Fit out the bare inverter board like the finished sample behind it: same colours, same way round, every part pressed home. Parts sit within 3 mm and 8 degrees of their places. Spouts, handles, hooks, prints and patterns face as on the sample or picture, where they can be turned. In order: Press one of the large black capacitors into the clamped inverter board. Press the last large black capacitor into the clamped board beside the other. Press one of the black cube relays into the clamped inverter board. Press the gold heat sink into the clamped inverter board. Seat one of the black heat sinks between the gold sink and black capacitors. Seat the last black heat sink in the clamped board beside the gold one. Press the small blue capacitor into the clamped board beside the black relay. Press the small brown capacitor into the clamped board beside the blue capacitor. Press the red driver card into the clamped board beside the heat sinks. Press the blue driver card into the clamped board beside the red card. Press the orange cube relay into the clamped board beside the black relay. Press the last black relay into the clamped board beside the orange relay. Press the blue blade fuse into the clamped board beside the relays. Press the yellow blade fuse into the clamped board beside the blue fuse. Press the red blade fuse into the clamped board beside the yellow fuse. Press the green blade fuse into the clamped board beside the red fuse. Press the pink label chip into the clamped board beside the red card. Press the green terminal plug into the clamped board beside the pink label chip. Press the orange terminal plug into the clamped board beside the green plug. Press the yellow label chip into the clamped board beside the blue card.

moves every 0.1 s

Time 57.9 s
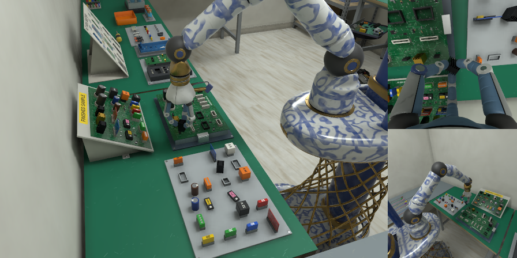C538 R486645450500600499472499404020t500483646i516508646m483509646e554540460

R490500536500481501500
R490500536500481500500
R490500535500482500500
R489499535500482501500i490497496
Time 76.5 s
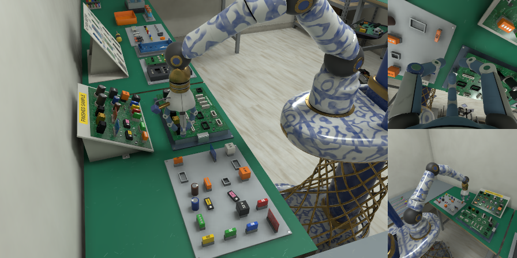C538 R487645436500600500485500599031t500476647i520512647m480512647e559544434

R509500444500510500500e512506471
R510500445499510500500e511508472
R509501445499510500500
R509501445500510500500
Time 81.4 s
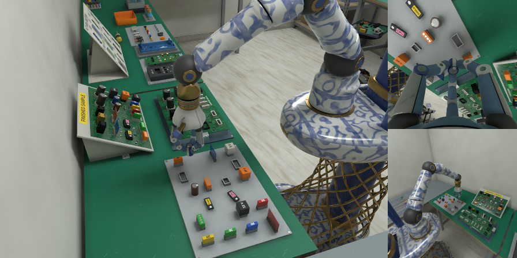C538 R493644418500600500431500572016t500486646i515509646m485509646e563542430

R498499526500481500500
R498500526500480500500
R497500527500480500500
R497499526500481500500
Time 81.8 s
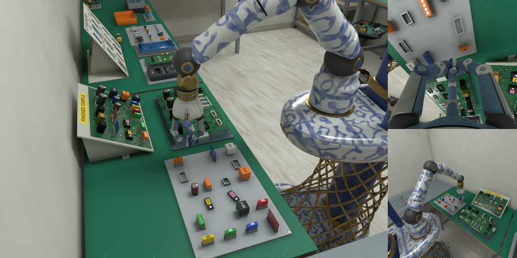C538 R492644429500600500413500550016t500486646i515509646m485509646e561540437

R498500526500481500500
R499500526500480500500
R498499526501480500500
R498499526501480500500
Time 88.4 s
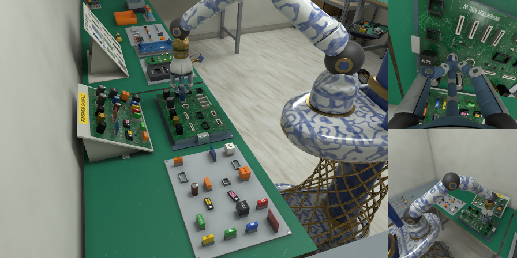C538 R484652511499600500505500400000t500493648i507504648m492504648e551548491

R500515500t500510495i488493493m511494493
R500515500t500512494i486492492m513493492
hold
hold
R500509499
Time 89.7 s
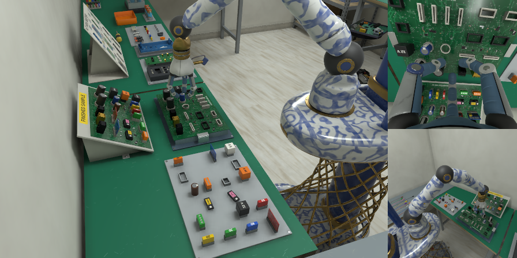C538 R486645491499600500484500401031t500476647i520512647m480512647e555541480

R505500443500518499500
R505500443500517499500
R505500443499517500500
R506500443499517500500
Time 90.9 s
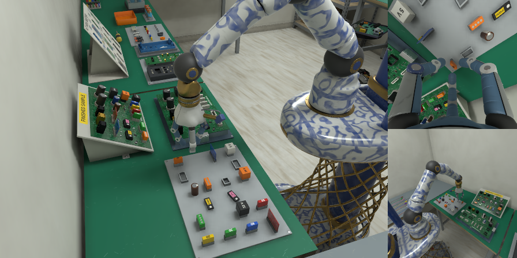C538 R494645418500600501420500440032t500476647i521512646m480512647e559539443

R505507444499517500500e502513466
R505513450499516500500e499516470
R504519457499514500500
R503520470500509500500
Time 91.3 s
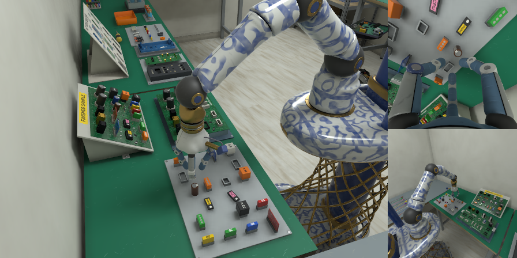C538 R496651398500600500409501459032t500476647i521512646m480512647e559546429

R502518482500505500500
R501512492499502501500
R500506498
hold
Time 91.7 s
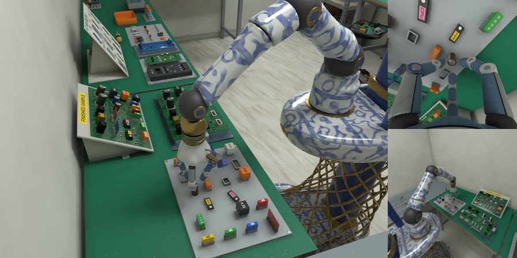C538 R496656395500600500407500462032t500476647i521512646m480512647e558550426

R500501501500500500500
hold
hold
R500504500
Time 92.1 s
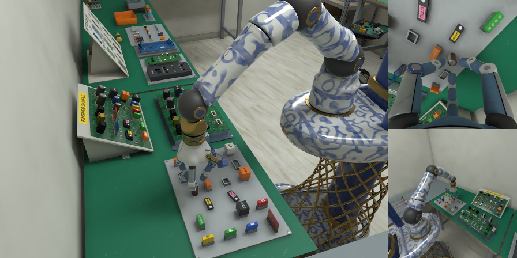C538 R496656395500600500407500462032t500476647i521512646m480512647e558550426

R500509501
R500513501
R501515501t500504499i498499500m503498500
R500513500t500506499i496498500m505497500
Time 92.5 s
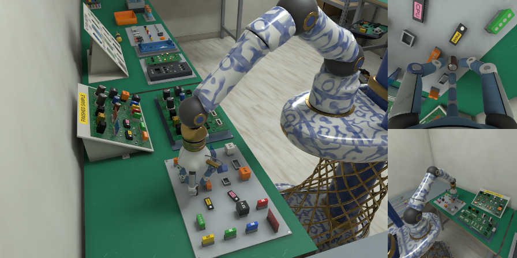C538 R497662395500600500407500462029t500478647i520511647m481511647e556552425

R500509500t500506500
Rt500505500i496498500m505497500
Rt500505500i496497500m505497500
R500500500t500505500i496497500m505497500
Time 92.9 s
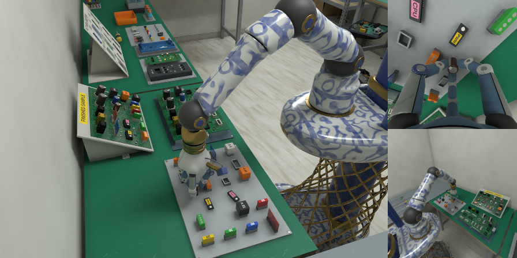C538 R496663395500600500407500462019t500483647i516509647m485509648e555554425

Rt500502499i497498499m504498498
Rt500505497i493496496m508495495
Rt500509495i488493493m512493492
Rt500510495i487493493m513493493
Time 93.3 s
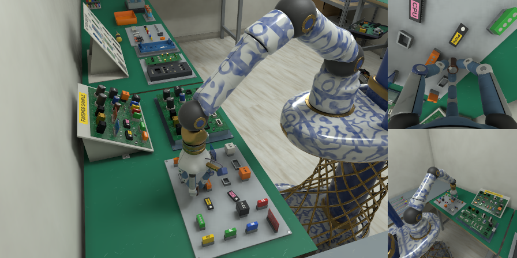C538 R496664395500600500407500462017t500484646i515508646m486508646e555554425

Rm512493493
R500499500i488494494
R500496500
R500490502
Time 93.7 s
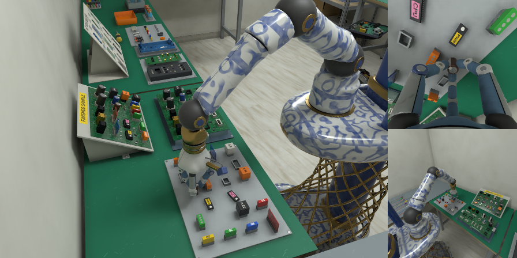C538 R496662395500600500407500462017t500484646i515508646m486508646e556553425

R499479508
R499468516
R498465528500499500500
R497469539500498500500
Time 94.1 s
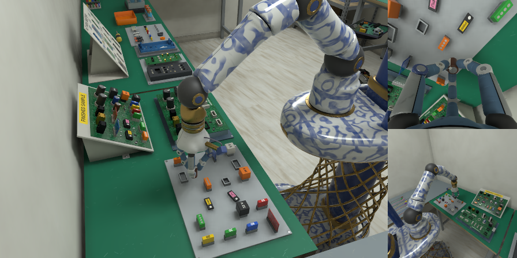C538 R496650404499600500408499461017t500484646i515508646m486508646e559546430

R497480548500497499500
R497490553500497499500
R496497554501497500500
R496499554501498500500
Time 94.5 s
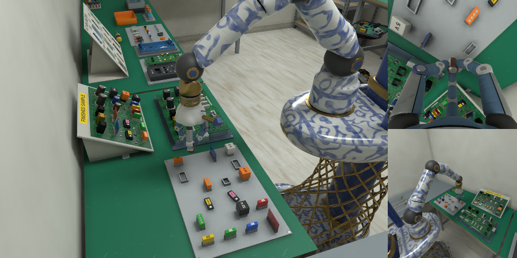C538 R494646426500600500410500457017t500484646i515508646m486508646e560539442

R496500555501498500500
R496500555500497500500
R496500555500497500500
R496499555501498500500
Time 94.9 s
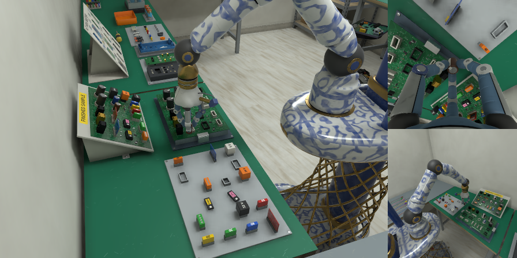C538 R492646449500600499411499454017t500484646i515508646m486508646e558537453

R496499555501498500500
R496500554500497500500
R496500555500497500500
R496500555501498500500i487495493m511493494
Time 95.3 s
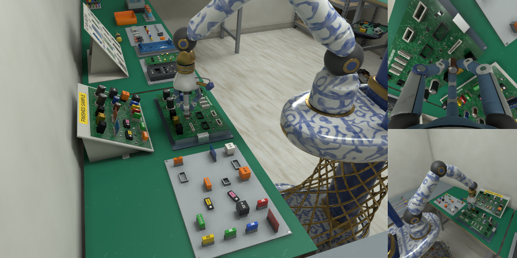C538 R490646472500600499413499450017t500484646i515508646m486508646e556537463

R496500554501498500500e494506520
R497502552500497500500
R497507547
R497511540501498500500
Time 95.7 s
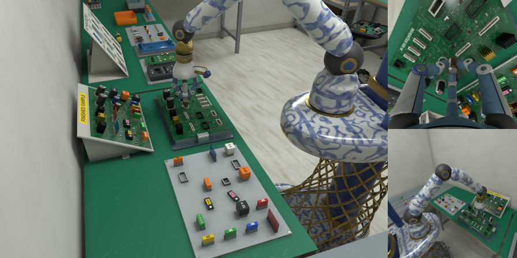C538 R488648493500600499415500448017t500484646i515509646m486508646e553540473

R498514528
R499515516
R500511507
R500506502
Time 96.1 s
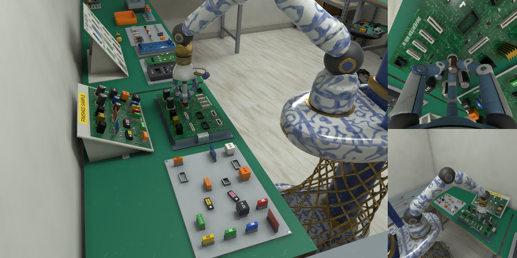C538 R488653500500600500415500447017t500484646i515509646m486508646e550544477

R500502500i489494494m512494494
hold
hold
R500501500500500501500
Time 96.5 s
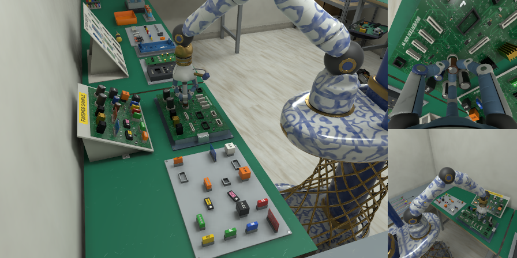C538 R488654500500600500415500447017t500485646i515509646m486508646e550544477

R501504500501500501500
R501507500
R500508500
R500505500
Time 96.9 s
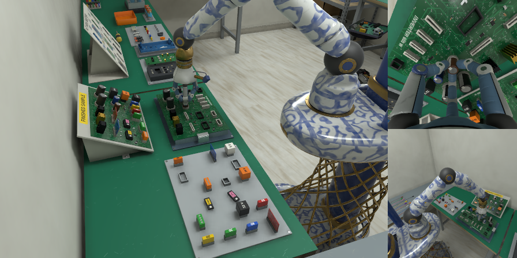C538 R488656500499600501415500447017t500485646i515509646m486508646e549545477

hold
hold
hold
R500501500t500504498i494497497m506496497
R500502500t500499500i499500500m501500500
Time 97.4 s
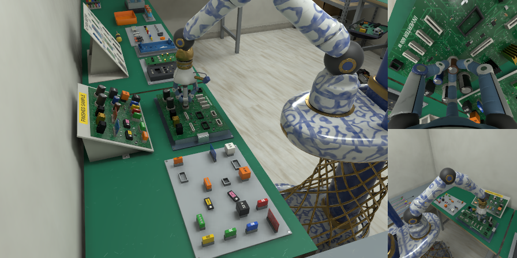C538 R488657500499600501415500447017t500484646i515509646m486508647e549545477

Ri501500500m499500500
Rt500499500i501501500m499501500
Rt500498500i502501500m498501500
R500499500t500497500i502501500m498501500
R500493500t500497500i503502500m497502500
R500486500499500500500t500499500i501500500m498501500
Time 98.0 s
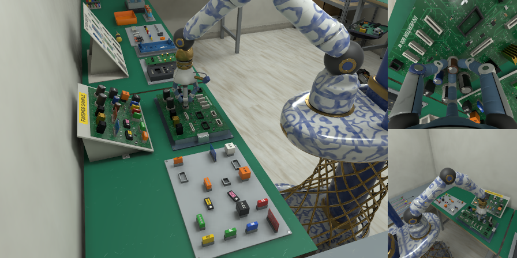C538 R488656500499600501415500447025t500480646i518511646m483510647e549545477

R500484500t500499500i499499500
R500487500499500499500t500502500m503498499
Rt500504500i496498500m505497499
R500499500t500504500m505497500
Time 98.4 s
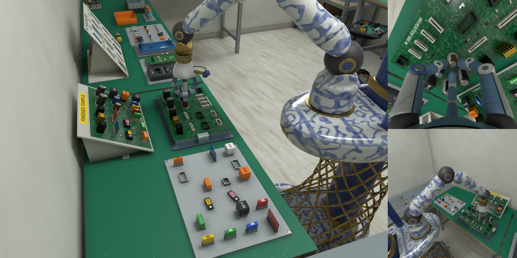C538 R488651500500600500415500447022t500482646i517510646m484509646e551543477

R500501500t500504500i496498500m504498500
R500501500t500504500i496498500m504498500
R500501500t500504500i496498500m504498500
R500501500t500504500i496498500m504498500
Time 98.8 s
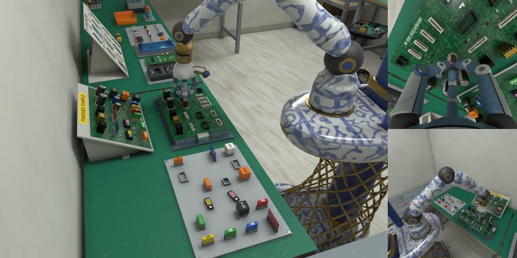C538 R488652500500600500415500447011t500487646i513507646m489507647e551543477

R500501500t500504500i496498500m504498500
R500502500t500504500i496498500m504497500
R500505500t500504500i496497500m504497500
R500508500t500504500i496497500m505497500
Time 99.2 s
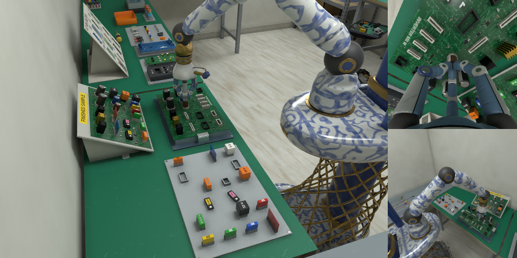C538 R488652500500600500415500447002t500491647i509505647m493504647e551544478

R501510500i496497500
R501514499t500501499i499499499m502499499
R501515499t500505498i495497497m505497497
Rt500507496i493496495m508496495
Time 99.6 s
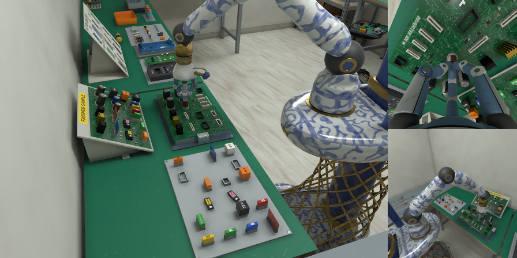C538 R487653500499600500415499447000t500491647i508504646m494504647e550544478

Ri493496496
hold
R500512499t500505498
R500508499
R500502498m506496497
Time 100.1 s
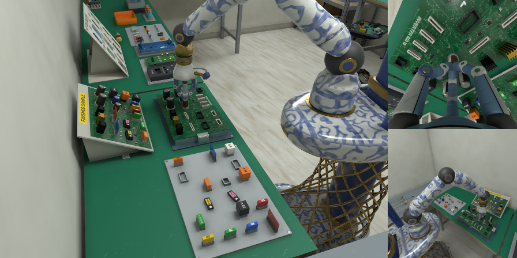C538 R488653500500600500415500447000t500493646i507504645m495504646e550544478

R501491497t500501499i498499498m502498498
R502479494t500494500i504503500m495503500
R506476486t500489501i509506501m490506501
R510484476500501500500m490506501
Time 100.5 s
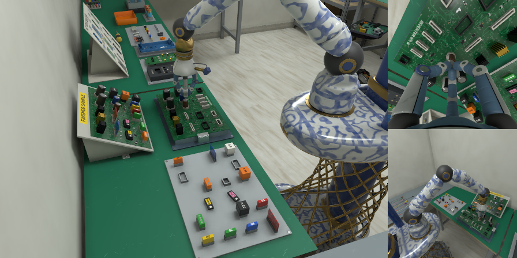C538 R489647497500600500415500447008t500487646i510506645m490505646e554540476

R515493465500502500500t500494500m493504501
R519497457500503500500
R521499452500503500500
R521500450500503499500i501500500
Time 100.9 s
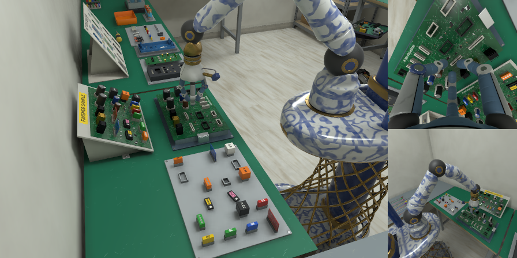C538 R497645480499600500413499450021t500481646i516509647m484509647e561533467

R521500449500503499500
R522500449499503499500
R522500449499503500500
R522500450
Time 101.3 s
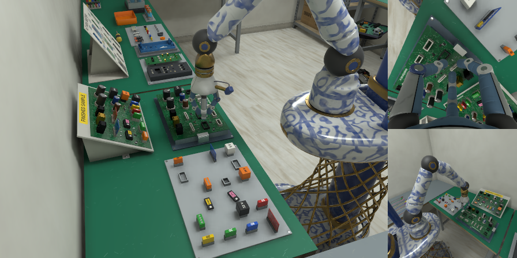C538 R506645458499600500411500454022t500481646i516509647m484509647e567529459

R521500450500502499500
R522500450500503499500
R522500450499503500500
R522499450499503500500
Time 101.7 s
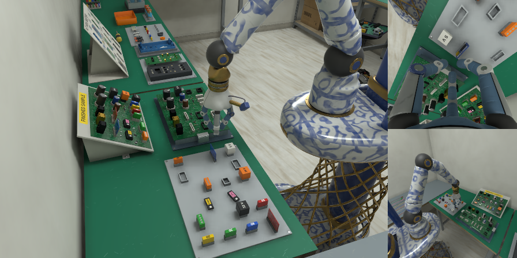C538 R516645437499600500410500457022t500481646i516509647m484509647e573527451

R522500450499503499500
R521500449499503499500
R522500449500503500500
R522499449500503500500
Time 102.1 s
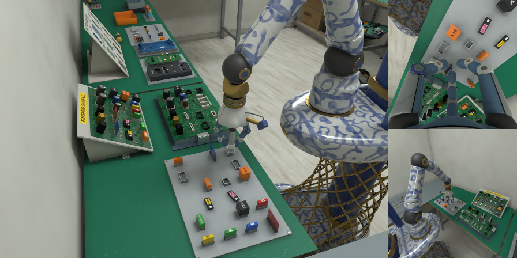C538 R525645416500600501408500462022t500481646i516509647m484509647e578527442

R522500450499503500500
R521500450
R521500450499502500500e509506476
R522500450500503499500
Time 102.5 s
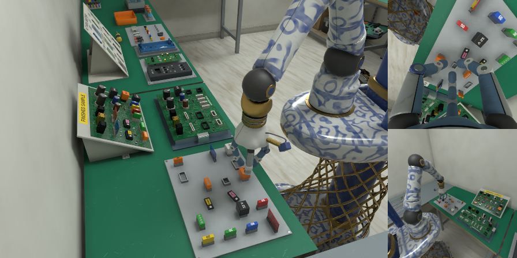C538 R534645395499600500406500465022t500481646i516509647m484509647e582528433

R522502450500503499500
R521504451499503500500
R519510456499503500500
R517515464499502500500
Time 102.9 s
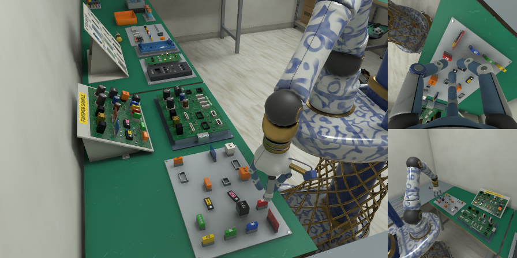C538 R544647375500600501405500470022t500481646i516509647m484509647e584533422

R511517475
R506516485499501500500
R503511494
R501505498
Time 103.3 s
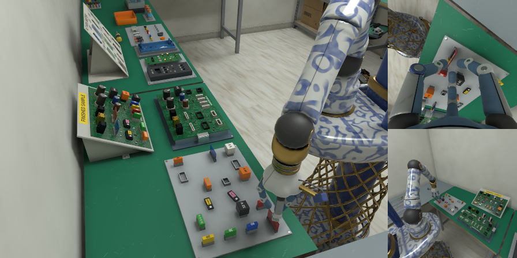C538 R547653367500600500404500471022t500481646i516509647m484509647e584538416

hold
R500501501
hold
hold
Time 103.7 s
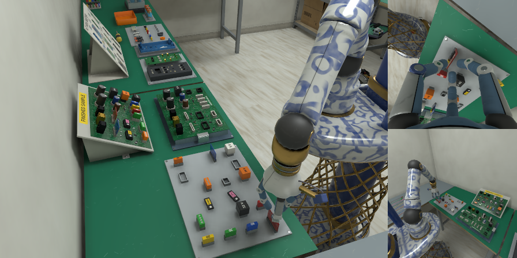C538 R547654367500600500404500471022t500481646i516509647m484509647e584538416

R499504500
R499509500
R499513500
R500515501t500502500i497499500m503499500
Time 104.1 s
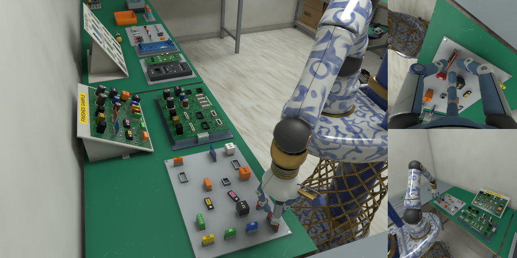C538 R547657367500600500404500471022t500481646i516509647m484509647e583540415

R501513501t500504500i496498500m504497500
R500509500t500504500i496498500m504497500
R500504500t500504500i495497500m505497500
Rt500504500i495497500m505497500
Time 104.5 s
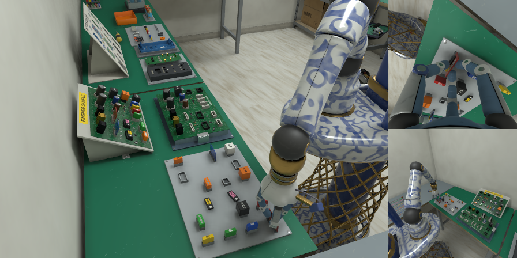C538 R547661367500600500404500471013t500485646i512507647m488507647e582542413

Rt500504501i495497500m505497500
Rt500504501i495497500m505497500
Rt500505500i495497500m505497500
Rt500502499i498499499m503499499
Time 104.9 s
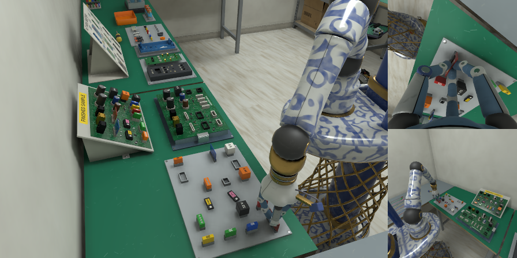C538 R547661367500600500404500471003t500489648i508505648m492505648e582542413

Rt500505497i494496496m506496496
Rt500508495i491494493m510494493
Rt500510495i489493493m511493492
Rt500509495
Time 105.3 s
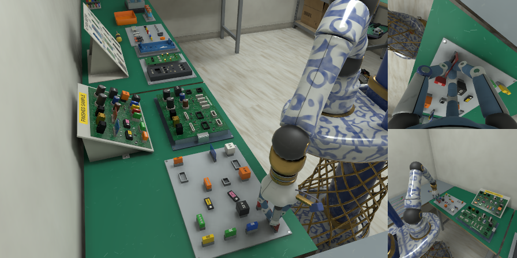C538 R547661367500600500404500471000t500490647i506504646m494504646e582542413

Rm510493493
R500496500
R500490501
R498478505
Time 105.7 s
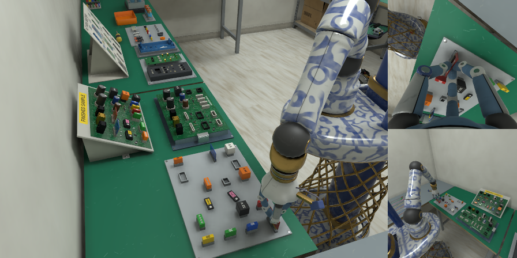C538 R547659367500600500404500471000t500490646i506504646m494504646e582541414

R495468510
R490465521
R484470531
R480482541
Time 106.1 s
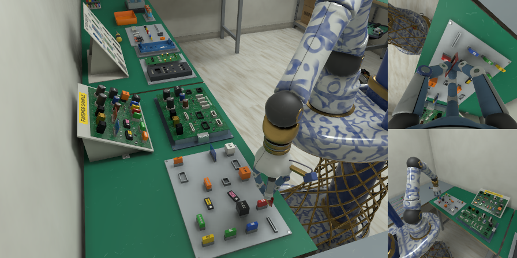C538 R541645377500600499404500471000t500490646i506504646m494504646e584533423

R476493547
R475498549
R475499550
R475500551
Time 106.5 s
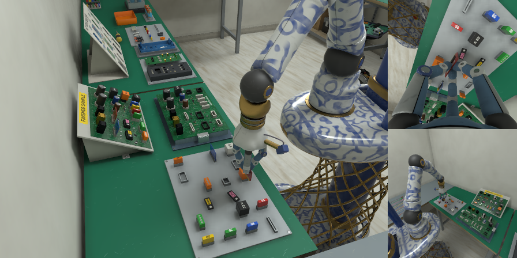C538 R531645398500600499404500471000t500490646i506504646m494504646e580529434

R475500551501500500500
R475500551
R475500550501500499500
R475500550
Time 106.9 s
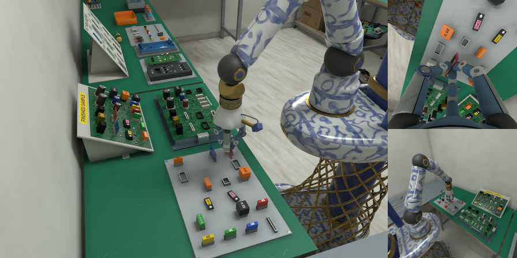C538 R520645420501600500404501471000t500490646i506504646m494504646e576528442

R475500550t500509496i490492494m509492494
R475500551
R475500551
R476500550
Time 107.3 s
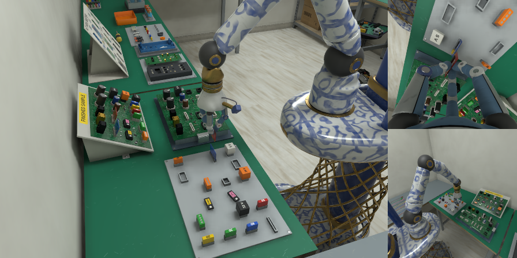C538 R509645441502600500404502471000t500490647i506503646m493503646e570529450

R476499550501500500500
R475500551e484509514
R475500551
R475500550
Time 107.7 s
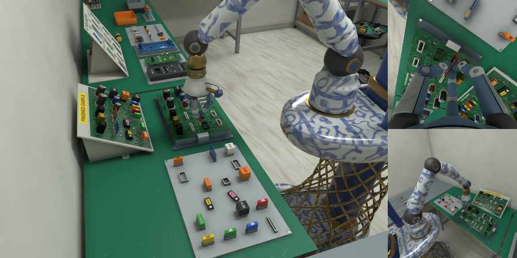C538 R499645462502600500404502471000t500490647i506503646m493503646e563533457

R476500549
R478503545
R482506539
R487510528501500500500
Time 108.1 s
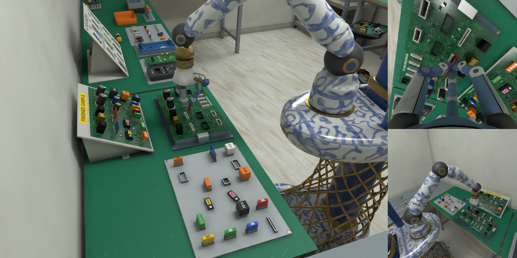C538 R490646480502600500404502471000t500490647i506503646m493503646e555538465

R492512517
R496510507
R499506502
hold
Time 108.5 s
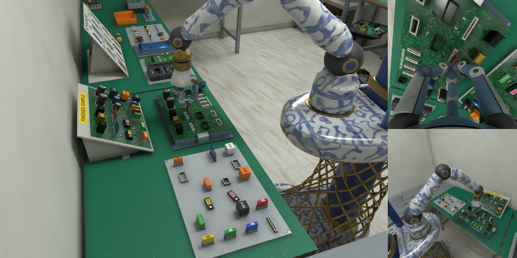C538 R488650483502600501404503471000t500490647i506503646m493503646e552542467

hold
R500500500
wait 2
R500503500
R500505499
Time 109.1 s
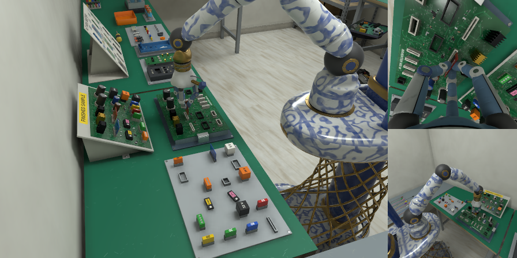C538 R488651483502600501404502471000t500490647i506503646m493503646e551542467

R500506499500500501500
R500505500
R501506500
R500507500
